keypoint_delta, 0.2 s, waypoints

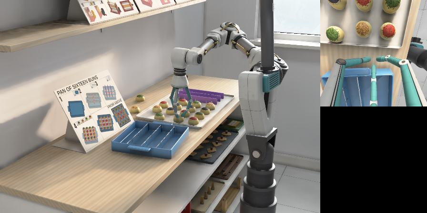R 88 745 2034, -2 100 -1, 61 0 -79, 18, tips 0 -16 200, 13 8 200, -13 8 199. Base. Camera 821, 0 33 95, 100 0 0

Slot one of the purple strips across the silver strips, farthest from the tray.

R522501569510500500493500500t500500500i500500500m500500500 B500500500
